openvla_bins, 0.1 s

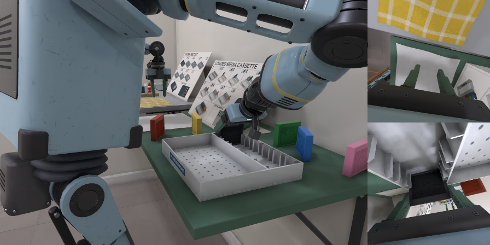R 155 16 835, -26 44 86, -94 9 -33, 91. L -118 -135 1226, 1 97 26, 94 -10 32, 44. Base. Camera 308, -1 -96 -27

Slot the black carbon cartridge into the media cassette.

128 128 128 128 128 128 247 128 128 128 128 128 128 101 128 128 128
